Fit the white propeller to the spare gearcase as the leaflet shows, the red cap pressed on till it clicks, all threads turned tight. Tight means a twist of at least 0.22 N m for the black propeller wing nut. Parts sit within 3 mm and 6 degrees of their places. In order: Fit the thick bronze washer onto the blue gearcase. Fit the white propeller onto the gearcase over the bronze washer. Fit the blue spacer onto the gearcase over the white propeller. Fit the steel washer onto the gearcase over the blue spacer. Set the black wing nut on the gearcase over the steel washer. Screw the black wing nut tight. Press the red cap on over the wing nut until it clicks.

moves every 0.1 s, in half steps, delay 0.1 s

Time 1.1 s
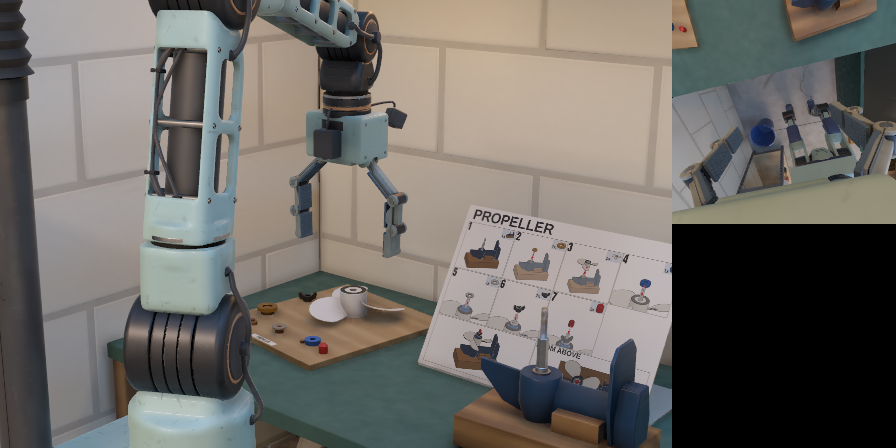C516 R508604597500600501577500437138e471514519

hold
B503502500
B511507500
B521514500
B531520500
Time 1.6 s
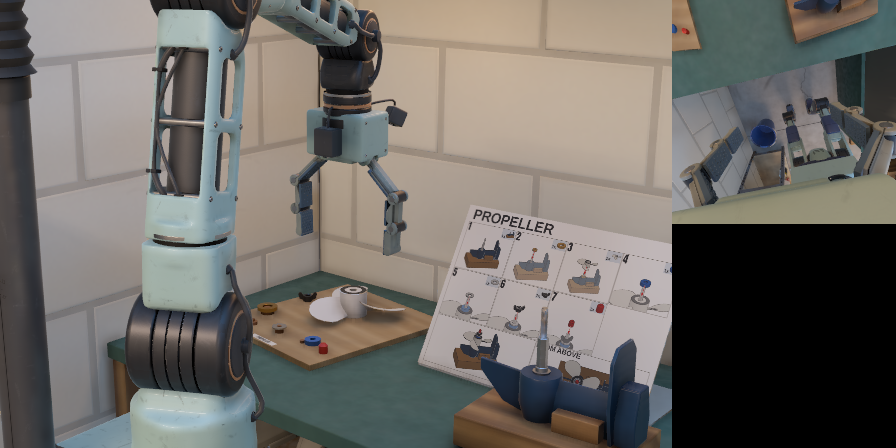C516 R508604600500600501577500437138e471514521

B539526500
B545530500
B549532499
B551533499
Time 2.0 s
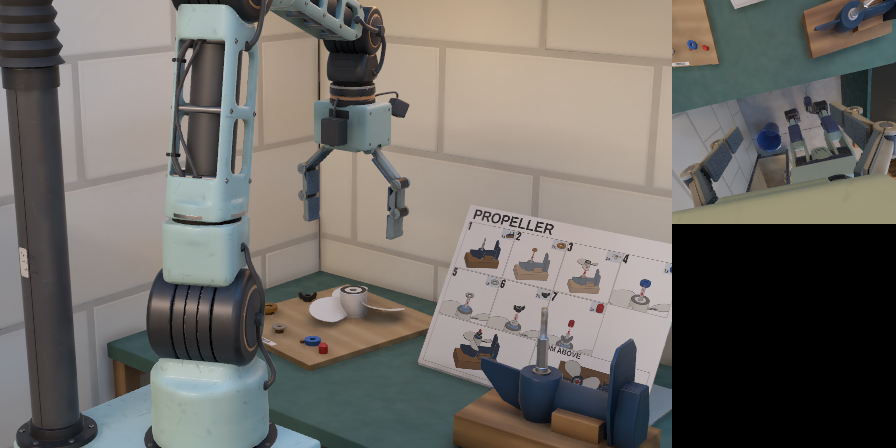C516 R510604622500600501577500437138e473514541

B550532500
B546530500
B541527500
B535523500
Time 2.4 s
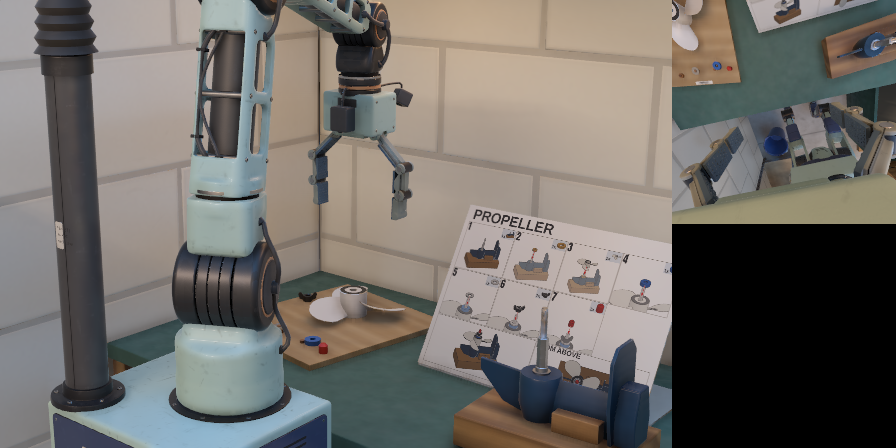C516 R513604648500600500577500436138e476514567

B525517500
B515510500
hold
hold
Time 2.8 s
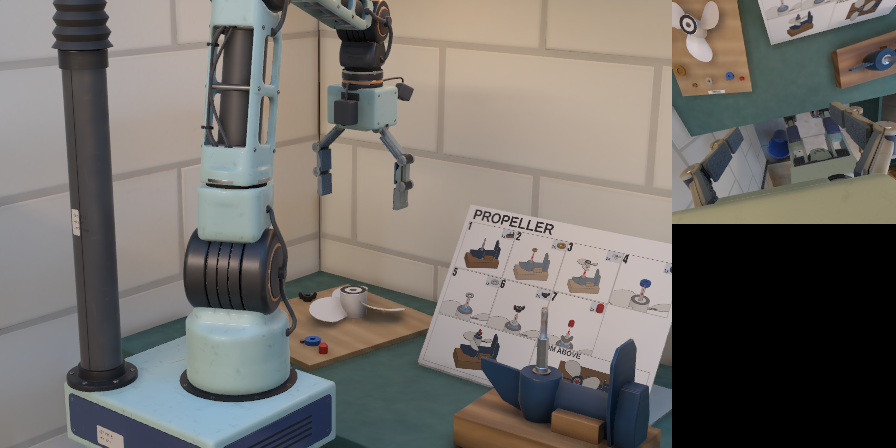C516 R514604660500600500577500436138e477514582

hold
hold
hold
hold
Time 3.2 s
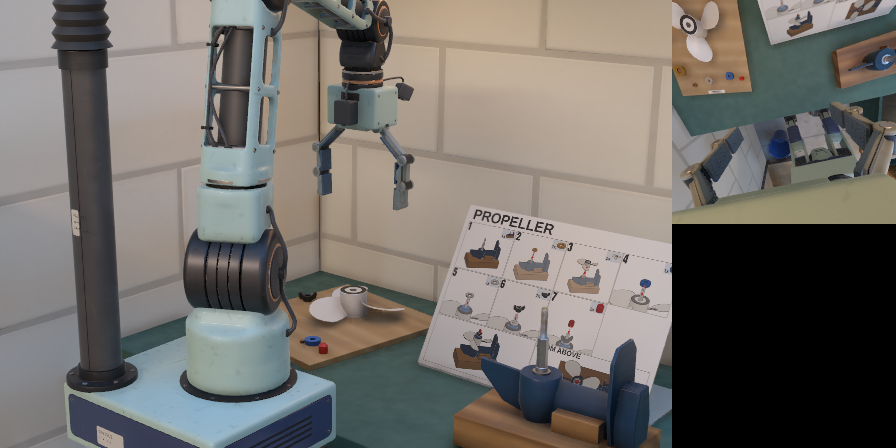C516 R514604659500600501577500436138e477514581

R500500504
R501502514
R501504529499498497500
R504508544500496496500
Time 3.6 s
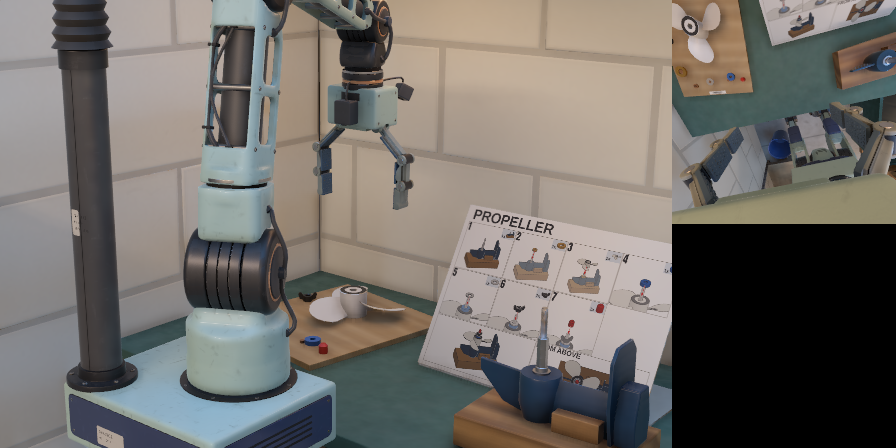C516 R514604661501600500577500437138e478515583

R502512558501494494500
R499514572503494495500
R493520585503494495500
R490528594504492493500
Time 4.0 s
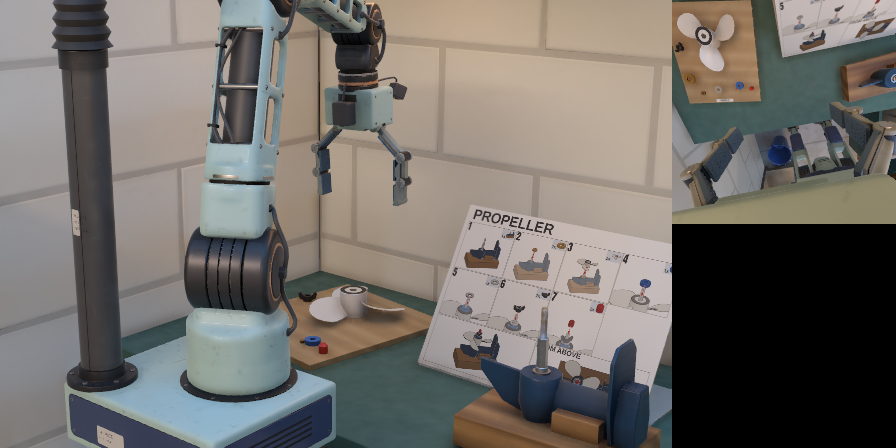C516 R514607675504600501580497440138e479517593

R487534602504492493500
R479540609504490493500
R471550613506490494500
R463558615506490494500
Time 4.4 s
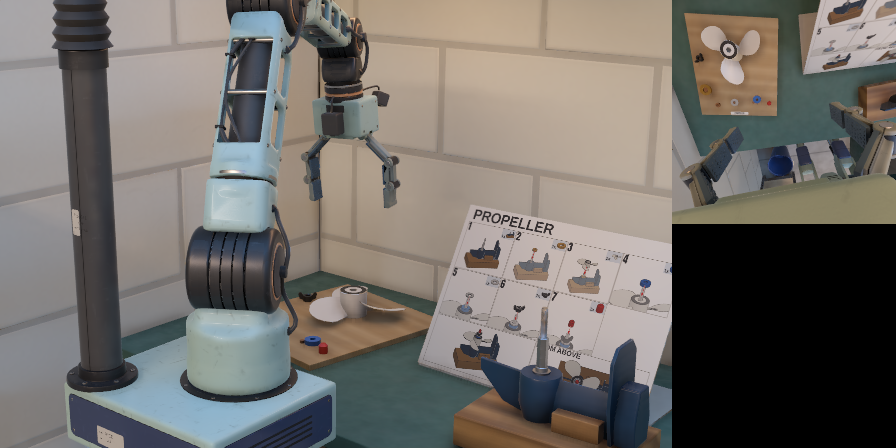C516 R510615698509600503584494445138e480525611

R458564612508488495500
R448572609509488496500
R442576603508490498500
R439578596508490498500
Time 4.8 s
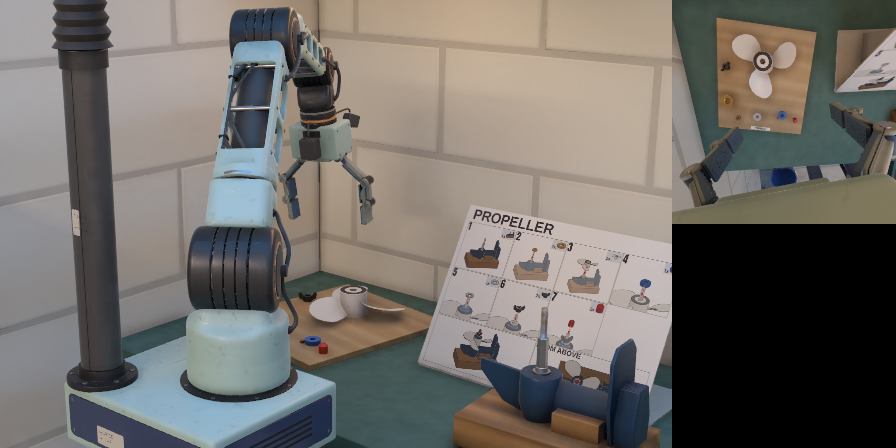C516 R500630723511599508588494452138e478539631

R438582586510490499500
R437580574509492501500
R440578564509492501500
R443574555508492502500
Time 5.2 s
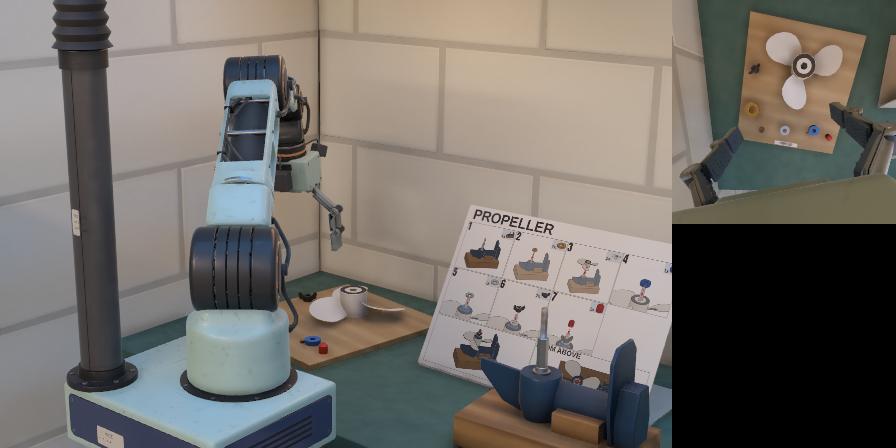C516 R486648741510599513590496457138e474558645

R447568545506494501500
R454560538506496501500
R460550527506496501500
R470538519505496503500
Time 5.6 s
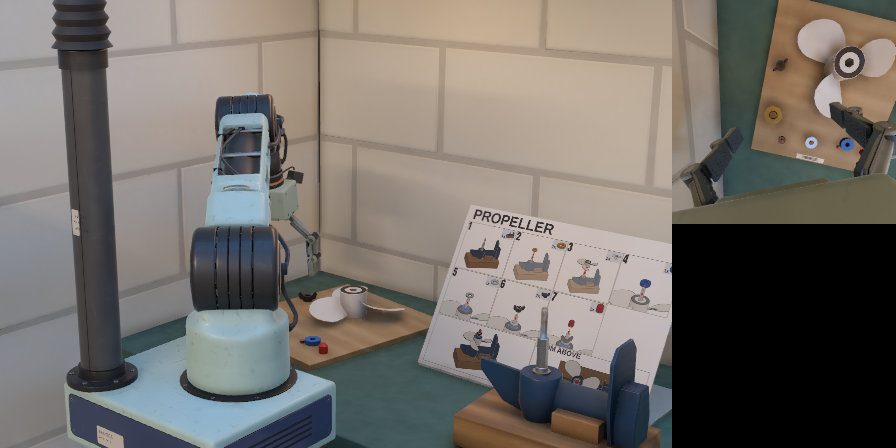C516 R475662750509598516592498461138e469573652

R477530514
R488520509
hold
R499500502
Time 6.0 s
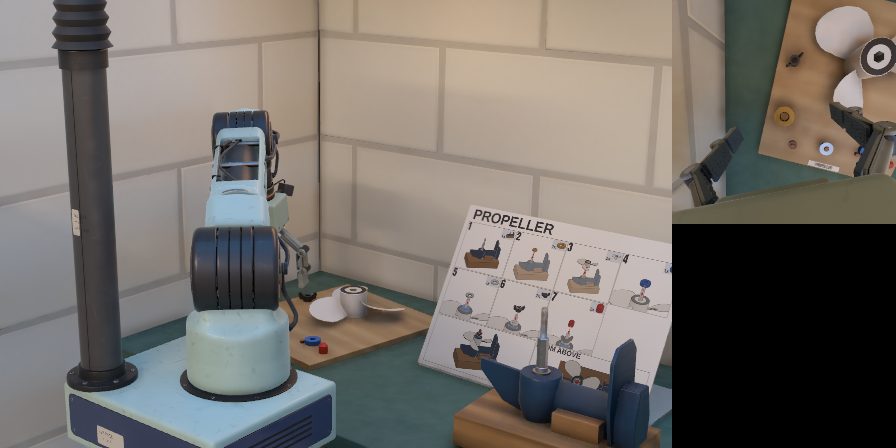C516 R471668752508598518593500462138e467580654

hold
hold
R500500500500500500460
R500500500500500500460
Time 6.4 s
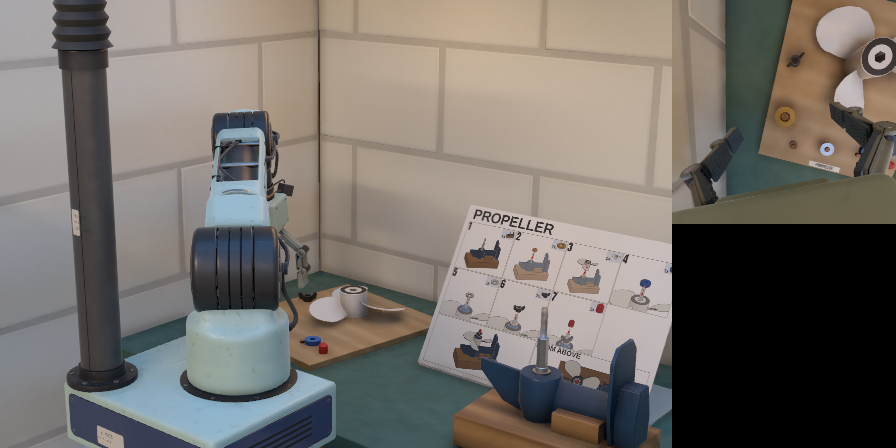C516 R471668752508598518593500462138e467580654

R500500500500500500460
R500500500500500500460
R500500500500500500460
R500500500500500500460
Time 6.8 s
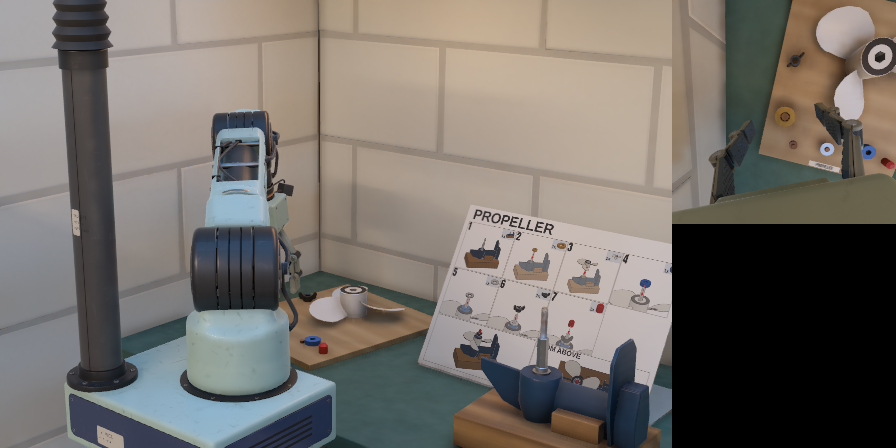C516 R471668752508598518593500462095e467580654

R500500500500500500466
hold
hold
hold
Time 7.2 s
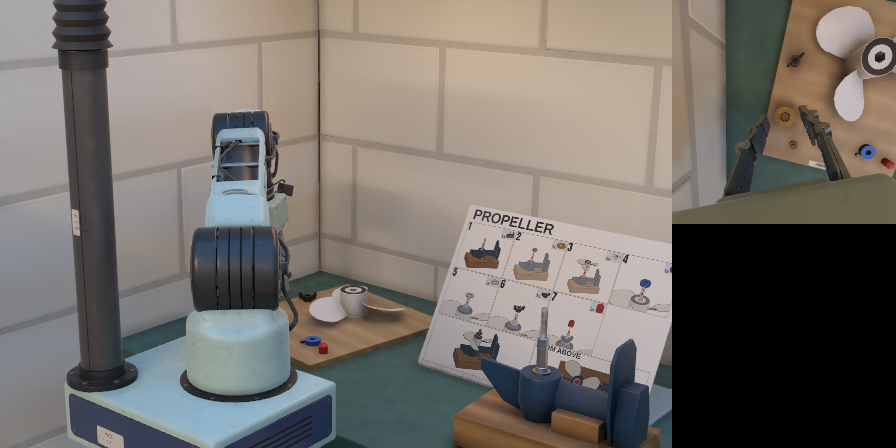C516 R471668752508598518593500462054e467580654

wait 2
R498520499
R497540498
R498544499
R500530500502500501500
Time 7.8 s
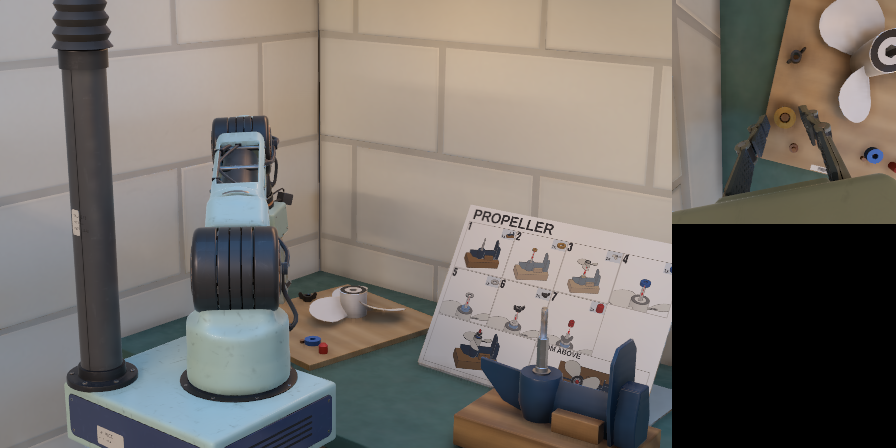C516 R470673752508598518593500462054e467582654

R501516498
R500504500
hold
R500500500500500500480
hold
